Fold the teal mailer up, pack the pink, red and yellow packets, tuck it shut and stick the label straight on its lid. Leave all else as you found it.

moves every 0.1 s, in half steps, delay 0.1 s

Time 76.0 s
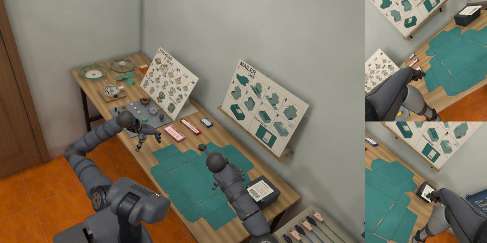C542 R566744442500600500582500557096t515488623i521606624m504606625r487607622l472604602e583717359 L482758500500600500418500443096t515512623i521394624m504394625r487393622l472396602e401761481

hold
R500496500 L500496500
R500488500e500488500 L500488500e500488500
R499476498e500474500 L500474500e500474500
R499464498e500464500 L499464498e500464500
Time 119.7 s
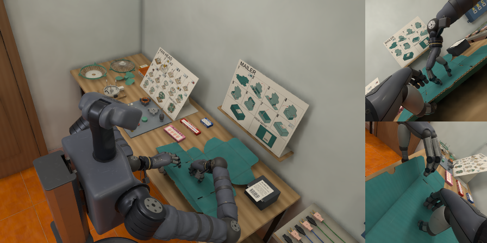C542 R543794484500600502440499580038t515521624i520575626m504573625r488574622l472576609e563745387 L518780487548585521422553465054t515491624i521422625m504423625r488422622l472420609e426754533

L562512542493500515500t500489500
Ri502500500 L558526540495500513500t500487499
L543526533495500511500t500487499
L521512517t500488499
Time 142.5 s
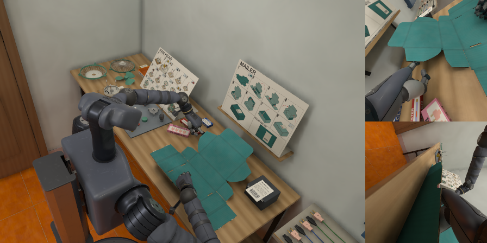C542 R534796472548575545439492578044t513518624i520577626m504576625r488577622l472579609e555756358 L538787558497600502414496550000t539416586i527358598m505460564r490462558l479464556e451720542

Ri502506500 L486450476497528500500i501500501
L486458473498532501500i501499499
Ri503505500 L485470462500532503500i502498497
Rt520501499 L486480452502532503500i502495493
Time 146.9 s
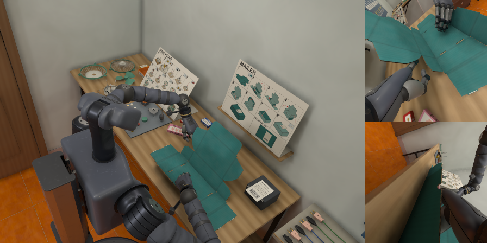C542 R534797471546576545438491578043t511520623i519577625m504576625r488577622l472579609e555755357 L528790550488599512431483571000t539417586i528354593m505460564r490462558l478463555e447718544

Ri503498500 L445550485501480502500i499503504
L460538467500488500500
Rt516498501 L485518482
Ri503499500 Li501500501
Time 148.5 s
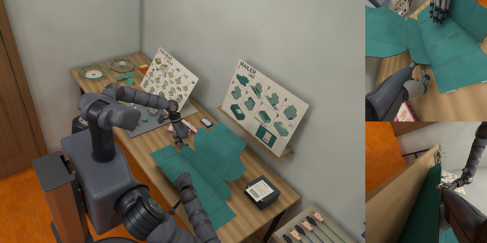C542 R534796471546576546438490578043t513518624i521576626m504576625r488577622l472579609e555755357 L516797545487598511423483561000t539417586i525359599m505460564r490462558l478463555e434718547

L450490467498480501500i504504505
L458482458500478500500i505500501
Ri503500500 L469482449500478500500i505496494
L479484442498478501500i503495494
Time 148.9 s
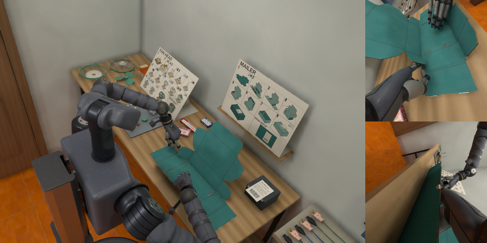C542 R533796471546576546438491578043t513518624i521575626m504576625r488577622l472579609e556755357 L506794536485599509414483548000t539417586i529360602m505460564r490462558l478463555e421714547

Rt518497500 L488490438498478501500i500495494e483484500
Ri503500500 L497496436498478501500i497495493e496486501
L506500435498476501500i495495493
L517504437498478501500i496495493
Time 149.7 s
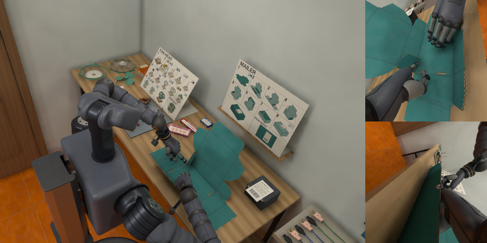C542 R534796471546576546438491578043t513518624i521576625m504576625r488577622l472579609e556755357 L513796511483599504404483523000t539417586i527355595m505460564r490462558l478463555e430715547

L537520496i511496493
Rt518496501 L508506504i507496493
L470486513i499496493
Ri502500501 L444474527498504501500i489496494
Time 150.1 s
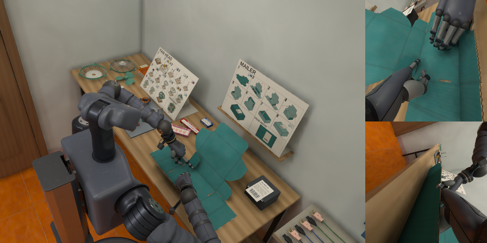C542 R534796471546576546438491578043t513519624i521577625m504576625r488577622l472579609e556755357 L511794512484599505404483524000t539417586i534351589m505460564r490462558l478463555e431715547

L446478552498512501500i487497495e429472503
Rt519495501 L463488572500520503500i491500501
L487498585501526502500i499502504
L491506582498526501500i503503505
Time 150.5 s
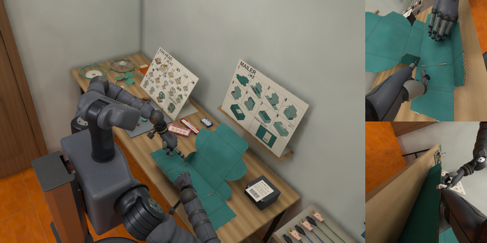C542 R533796471546576546438491578043t513518625i521576626m504576625r488577622l472579609e556755357 L504792527484598507409483538000t539417586i524352591m505460564r490462558l478463555e419711547

Rt519495500 L460506550498516501500i503504505
L423500520
L402496500501496502500i501503503
Ri502501500 L398498491
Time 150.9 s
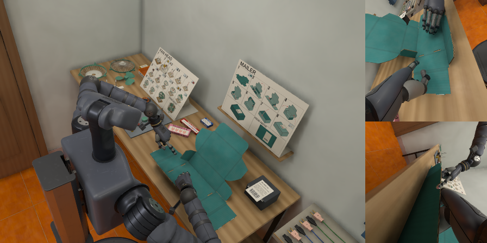C542 R533796471546576546438491578044t513518624i521575626m504576625r488577622l472579609e556755357 L489791531484598508411483541000t539417586i526356596m505460564r490462558l478463555e403711545

L402506476
L409514461
Ri502502500 L416520449498502501500
L436524440498504501500
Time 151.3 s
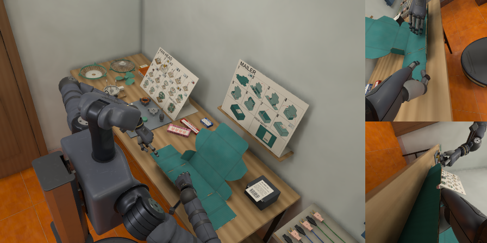C542 R533796471546576546438491578044t513518624i521576625m504576625r488577622l472579609e556755357 L468793523485599508410483541000t539417586i527357597m505460564r490462558l478463555e383710537

L496528435
L553524443
L572506484e571510538
Ri501501501 L566486524e557498526
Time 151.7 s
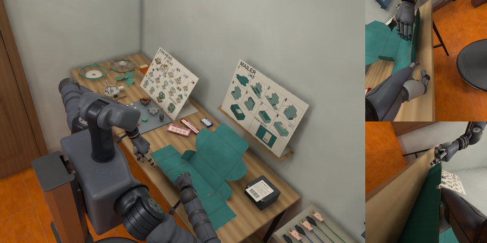C542 R534796471546576546438491578043t513518624i521576625m504576625r488577622l472579609e556755357 L473797512484598508411482542000t539417586i527357597m505460564r490462558l478463555e391712540

L568478531
L572482513i499499499
Rt520495500 L576488490502500506500i497498498
Ri502502501 L573492471504500509500i495498498
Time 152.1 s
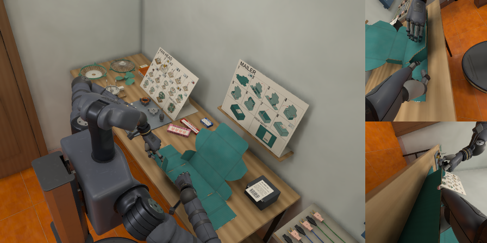C542 R533796471546576546437491577044t513517624i521575625m504576625r488577622l472579609e556755358 L488792513481598509412479542000t539417586i526357598m505460564r490462558l478463555e405711545

L561500455504500509500i496497497
Ri502503501 L542508441504500509500i498497497
L520516435503500508500i502498497
L504520439503500505500i507500499e550508502
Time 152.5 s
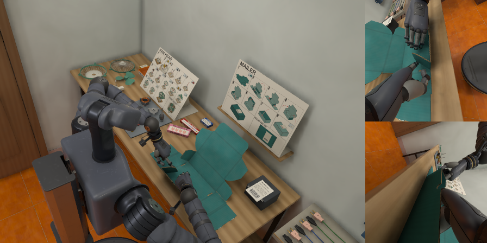C542 R533796471545576546437490577044t513517624i521575626m504576625r488577622l472579609e556755357 L495794500475596512413473541000t538417586i524355596m505460564r490462558l478463555e423714548

L499514464i511497496e524508500
Ri502504500 L502504496t498501499i512496493e503500500
L505494535497500500500t497503500i508496493
L504486565497500495500t497502499i502496493
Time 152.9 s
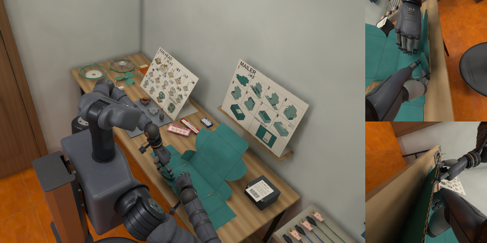C542 R534796471545576546437491577044t513518624i521576625m504576625r488577622l472579609e556755357 L495794500476596512413473541000t537418585i535354593m505460564r490462558l478463555e424713548

L488488574494500492500t500500501i493495492
Rt521495501 L468496569494500492500t502498500i491496495
L449504556496500491500i494500500
L443510540497500492500t502499500i498502503
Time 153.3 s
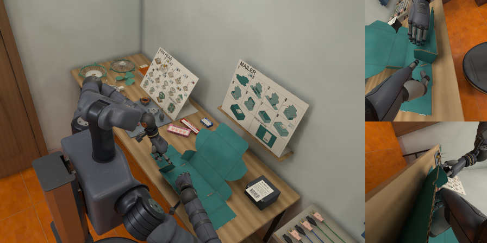C542 R534796471546576546437491577043t513518624i521576625m504576625r488577622l472579609e556755357 L488792514482598508411481542000t537417586i527351590m505460564r490462558l478463555e406712546

L464508523i500503504
Ri502503501
L506504501
Rt521494500
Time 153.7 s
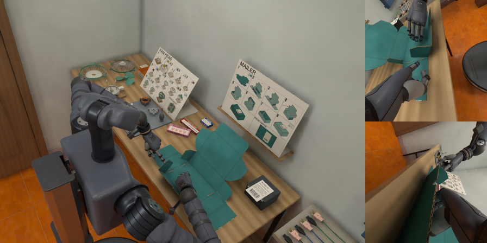C542 R534796471546576546438491578043t513518624i521576625m504576625r488577622l472579609e556755357 L483793516484598508411482542000t538417586i526356597m505460564r490462558l478463555e400711544

hold
R509534499t521490500i503506500m500503500r500503500l500503500 L500494507499500498500t499520521i498512512m500503519r500504518l502504514
R510508498t521490500i503507500 L487458524494494492500t477559538i495549528m499483554r498485553l500491542
R510478498495502506500t520489500i502508500 L483426534492490486500i495547525m499468558r497465560l494463552
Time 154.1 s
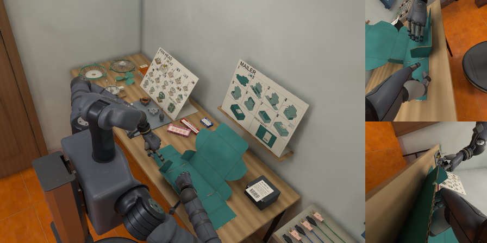C542 R534795471545578544438492578049t519517625i523581626m504579625r487579622l472581609e557754358 L481787519488599505409487540013t530450616i523385620m505458601r490462595l477464584e395711542

R510456493492506510500i499502500 L500424517495490486500
R509446489489508515500t511493499i498498500 L529438489496494491500t491518503i499518502
R512450486482512520500t491503500i498497500 L562454466495498493500i500514500
R515456487477514523500t486506500i499497500 L584466453497500495500t499506500i500513500e583486535
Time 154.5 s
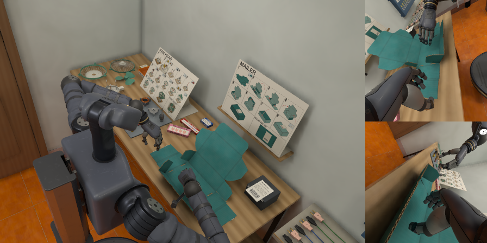C542 R536786469540585535443493582058t532508624i522581626m504579625r487580622l472582609e562747360 L487775517495600502407494537041t515478624i521413625m504430625r487430622l472428609e392709541

R515456487474514523500t486506500 L591472448499500496500t500499500i500512500e599484536
R516458484474514523500t490504500e515474514 L589474445499500496500t500499500i500513500e604484527
R516460481477514523500e521462512 L585484440t500500501i500507500
R526464474479514522500e522454499 L584494436499502498500t501490498m500503499
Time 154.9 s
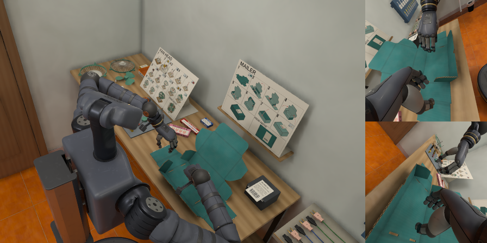C542 R539777465526595515453499588050t516514625i521579626m504579625r487580622l472582609e566739363 L507770505497600501407497537035t515478624i521428625m504430625r487429622l472427609e415706547

R553478458482510523500t499500500 L582506433499504498500t500498500i500503500m499500500
R573490441487506524500 L579518432500504497500t501491498i500505499m500502499e614508496
R584496431491506521500 L573538434t501486496i499510498m500504499e610514486
R585498433491508521500 L559556444500502500500t500503501i500500501m500499501e592530482
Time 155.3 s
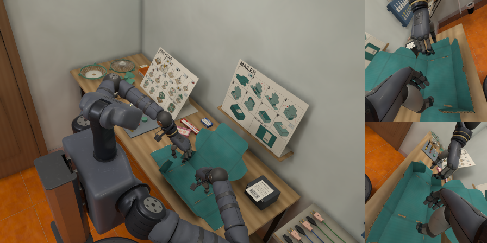C542 R552774453511599504458501591050t515514625i521579626m504579625r487580622l472582609e566731351 L524774490498600501408497539021t516469623i521433624m504432624r487429622l472427609e440707546

R584502436489508520500 L531570471i500497501e550544487
R583508441490508517500 L508576494e517546493
R581522445491510509500 L497580502500500497500e502546496
R581532448493512500500 L496572501e505540494
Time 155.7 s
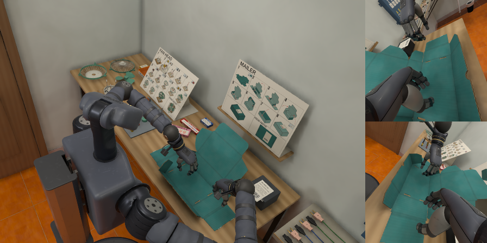C542 R572776438499600496465503594050t515514625i521579626m504579625r487580622l472582609e564728342 L528791486497600501408497540031t515476625i521430625m504430626r487429622l472427609e448717544

R582538447492514496500 L498556501e505530494
R585538447492516496500 L500542500
R585536450493514497500 L500536500
R575534454493512497500 L495544503
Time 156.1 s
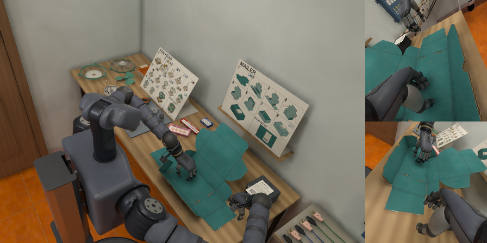C542 R588783427500600492475508596050t515514625i521579626m504579625r487580622l472582609e563728339 L529796486499600501408499540030t515477624i521432625m504432625r487429622l472427609e449721543

R546524475494508499500 L495546503t500499500m500497501
R519510496 Li500496501
R506504505 Lm500496501
Lt500497500i501494502m500495501
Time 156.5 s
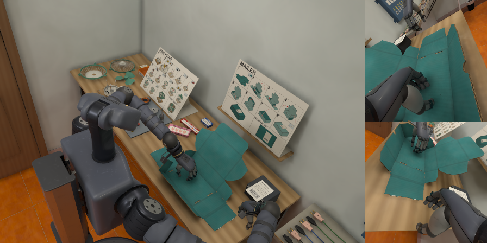C542 R594786423501599489478510597050t515514625i521579626m504579625r487580622l472582609e562728339 L529796486499600501408498540031t515479624i521434624m504432624r487429622l472427609e449721543

Lt500496500i501493502
Li500497501m500498501
R508504504 Lt501491499i500500501m500501500
R509504506 Lt501487498i500503500m500502500
R509504506 Lt501485498m500503500
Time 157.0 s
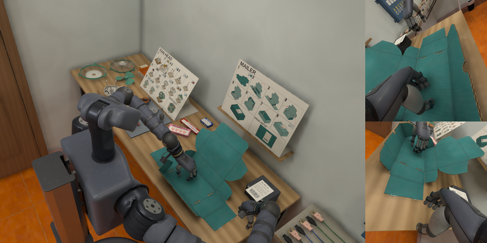C542 R594786424501599489478510597050t515514625i521579626m504579625r487580622l472582609e563728339 L529796486499600501408499540031t515479624i520434624m504432624r487429622l472427609e449721543

R506504505 Lm500502500
Lt501486498
Lt501488498i500502500m500499500
Rt508508500i500509500m500493500r500493500l500494500 Lt501491499i500500501
Rt518520501i499508501m500492503r498490502l499484500 Lt501493499m500498500
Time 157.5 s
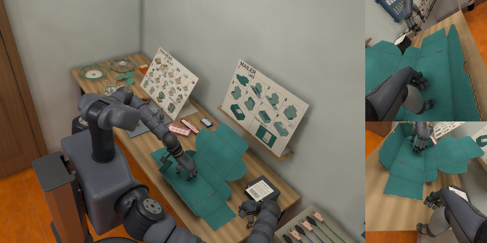C542 R594786424501599489478510597047t519518625i521584626m504576625r487576622l472578610e563728340 L529796486499600501408498540030t514479624i520434624m504433624r487429622l472427609e449721543

Rt517531494i500518499m500483495r499483496l499484500 Li501499501
Rt513539483i501518497m501483494r500483495l501484499
Rt508539478i503518496m501484493r502484494l504486497 Lt501491499i501499500
Rt503534473i503518495m501485492r502485493l505486496 Lt501488498i500501500m500501500
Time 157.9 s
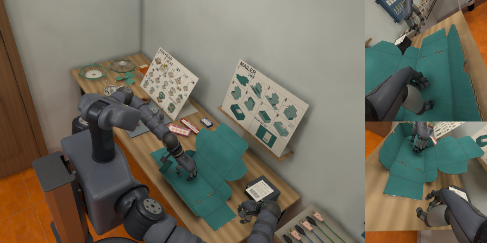C542 R594786424501599489478510597003t537563608i523605623m505556620r487556617l474557608e563728340 L529797486499600501408499540031t515479624i521434624m504432624r487429622l472427609e449721543

Rt499526475i502517493m500486491r502486492l505487495 Lt501486498i500502500
Rt498515482i501516492m500486490r502486491l505488494 Lt501484497i500504500m500502500
Ri501513492m501488489r502487490l505488493 Lt502482497m500502500
Ri501514491m501489488r502488489l504489492 Lt502483497
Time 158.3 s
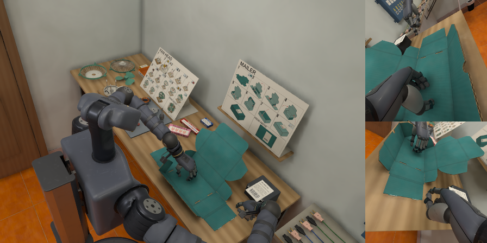C542 R594786424501599489478510597000t536583587i524623615m505541609r490540607l478544602e563728340 L529797486499600501408499540030t515479624i520434624m504433624r487429622l472427609e449721543

Rt502500499i501513490m500490488r501489489l504489491 Lt502484497
Rt506500498i501511491m500491487r501490488l507491491 Lt501486498i500503500
Rt505500499i501508492m500492487r501492487l508495492 Lt501487498m500499500
R506508508t504500499i501508491m500495490r501493488l507497493 Lt501488498i500502500
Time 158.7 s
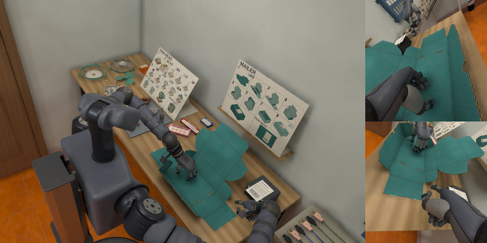C542 R594786424501599489478510597000t541584585i526639603m505528590r492526590l481529590e563728340 L529797486499600501408499540030t514479624i520434624m504433624r487429622l472427609e449721543

R513534532493506497500m500498492r501496490l505498494 L492542506t501489498
R513562557489512495500t499500500m500501494r500498492l504499495 L492540506t501489499
R500558563490510497500m500501495r500500493l504500495
R482540554493506497500t498499500m500502495r500500494l503500495 L493538505t502487498i501503500
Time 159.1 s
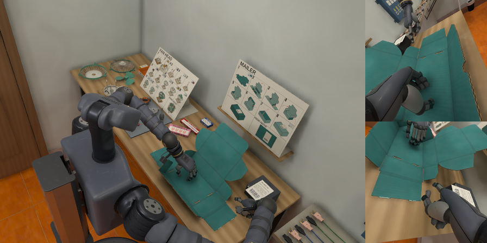C542 R595796434502599483485517597000t541584585i526643597m505528582r492524580l483527583e565733349 L529797486499600501408499540030t514478624i520433624m504433624r487429622l472427609e449721543

R467528547t498499501m500502495r500501494l503500495
R462520539500502500500m500502495r499501495l502500495
R461500510500502500500m500502496r499502495l502500495 Lt501488498
R457480481500504500500i502501499m500503496r499502495l502500495e494480460
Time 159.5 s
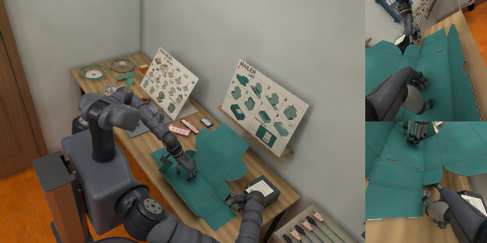C542 R586797439502598483487518598000t539583586i526643597m505530576r492526573l482527577e565735352 L529797486499600501408499540030t515478624i521433624m504433624r487429622l472427609e449721543

R451472476500506500500i503502498m500503495r499502496l502500495e493476456
R448472488500508500500i503502498m500503496r499502496l502501495e493484466
R441478503501512502500i503501499m500503496r499503496l502501496e495490479
R440486513500514503500i501500500m500503496r500503496l502501496
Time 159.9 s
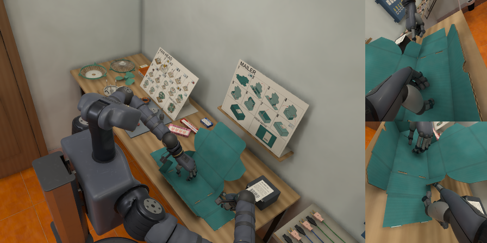C542 R575792436502599483493517598000t539583586i528645596m505534571r491528568l482528572e564731344 L529797486499600501408499540030t515478624i521433624m504433624r487429622l472427609e449721543

R441494524498514501500i500498501m500503496r500503496l501501495
R443502533498514501500m500503496r499503496
R452512546501512502500i500499500m500503496r499503497l501502496
R466520553500508500500i500501499m500503497r499503497l501502496
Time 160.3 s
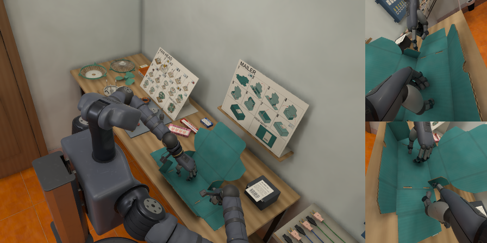C542 R562791442499599483504517598000t539583586i527642598m505538566r491532563l482529568e564734348 L529797486499600501408499540030t515478624i521433624m504433624r487429622l472427609e449721543

R484528558498504501500i500502499r499504497l501502496
R499530557i499500501r499504497l501502496
R505522538i500500501r499503498l500502496
R507508510i500501500l500502496
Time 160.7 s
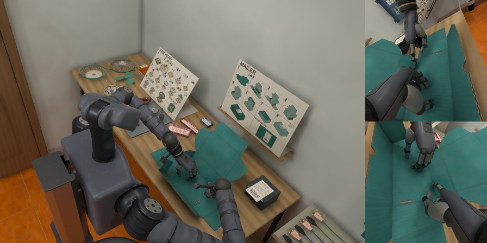C542 R560796453499598482506518598000t539583586i526643598m505540564r490537559l481531563e565739358 L529797486499600501408499540030t515478624i521433624m504433624r487429622l472427609e449721543

R507488471i501501499l500502496
R513472442500498500500i501502497l500502497
R533474435500492500500i501505493l500503497
R555486442500486500500i500505493l500503497 Lt501489498i500502500
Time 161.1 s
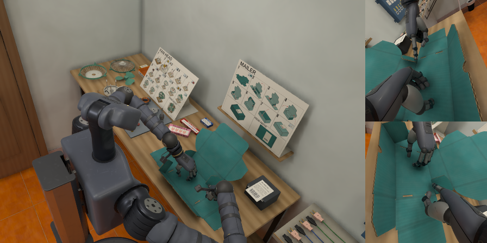C542 R564791441500599483502517599000t539583586i527645596m505540564r490538559l480534558e564735348 L529797486499600501408499540030t515478624i521433624m504433624r487429622l472427609e449721543

R572500457498484501500i500504495l500503497
R572508464498484501500i500501498l499503497
R534506444500488500500i500500499 L493538505t501488498i500503500
R492502415500492500500i500497503l500501499 Lt501486498
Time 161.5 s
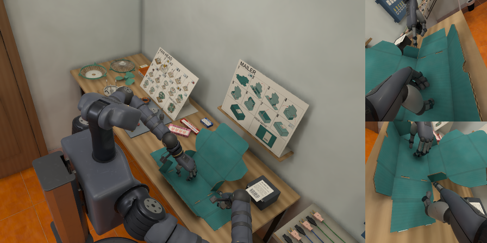C542 R574791432502598483492517598000t539583586i527646593m505540564r490538559l479538555e562730340 L529797486499600501408499540030t515478624i521433624m504433624r487429622l472427609e449721543

R470500401498494501500 Lm500501500
R465500402500496503500i500498503
R452508414500496503500
R438516426498496501500
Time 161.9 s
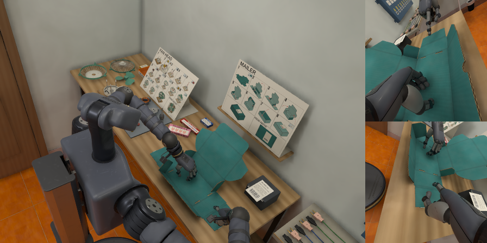C542 R563792409502599483488517598000t539583586i527644597m505540564r490537559l479538555e552721321 L529797486499600501408499540029t514478624i520433624m504434624r487429622l472427609e449721543

R427522439498494501500 Lt501489498m500499500
R427524456 Li501502500
R438532509 Lt501490499
R455534558e533548543
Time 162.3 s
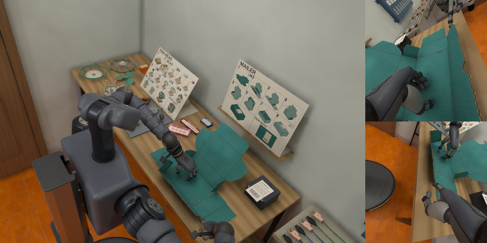C542 R548797404503599483486517597000t539583586i527643597m505540564r490537559l479538555e547717314 L529797486499600501408499540030t515478624i521433624m504433624r487429622l472427609e449721543

R496510567 Lt501488498i500503500
R537480552500498500500
R543468551i499500500
R531468561498500501500i499500499
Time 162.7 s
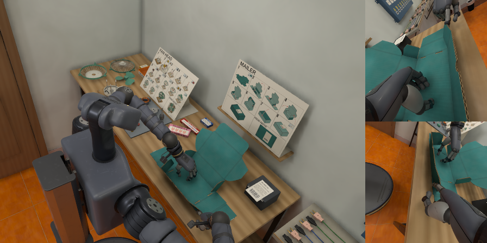C542 R552794415503598483485517597000t539583586i528642598m505540564r490537559l479538555e554724323 L529797486499600501408499540030t514478624i520433624m504433624r487429622l472427609e449721543

R512476572496502501500i498502497
R495484577492500499500i497504494
R476496570489500498500i497506493
R462506561490500500500
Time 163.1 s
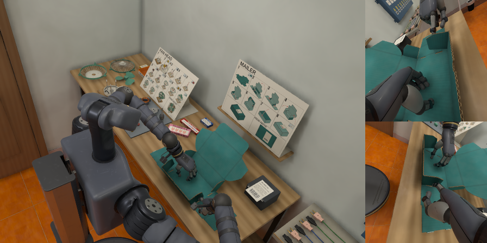C542 R550790431503597476485524596000t539583586i524645594m505540564r490537559l479538555e561731339 L529797486499600501408499540030t514478624i520433624m504433624r487429622l472427609e449721543

R449518543492500499500i501501500
R445526526494500499500i505498504
R465520513497500500500i508494508
R492508503t498500499i509492509
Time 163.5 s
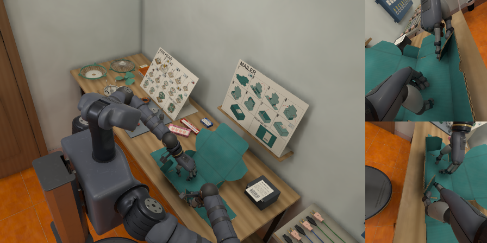C542 R540794435504596473486527595000t539583586i529643598m505540564r490537559l479538555e563737349 L529797486499600501408499540030t514478624i520433624m504433624r487429622l472427609e449721543

R530492494501500502500t497498499i506496504
R559480483504500502500t496500498i502504495
R564484465508500501500t500500501i495506494
R554494448511500502500t502501501i492506493
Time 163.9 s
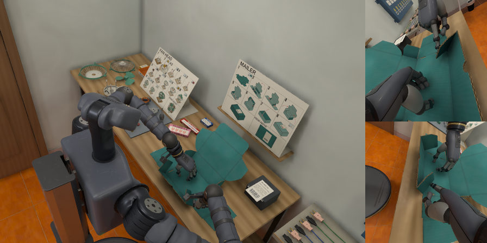C542 R549790431504597476486524596000t535582584i532644597m505540564r490537559l479538555e562733341 L529797486499600501408499540030t514478624i520433624m504433624r487429622l472427609e449721543

R537506435511500502500i495503496
R523514435508500501500i498499501
R511512460t501500500
R506506488501500502500
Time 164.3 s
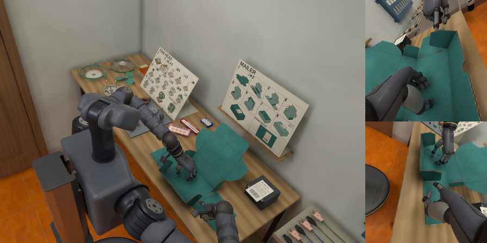C542 R554792419503598483486517597000t538583586i526645595m505540564r490537559l479538555e556726327 L529797486499600501408499540030t514478624i520433624m504433624r487429622l472427609e449721543

hold
hold
hold
hold
R471506479500508500500
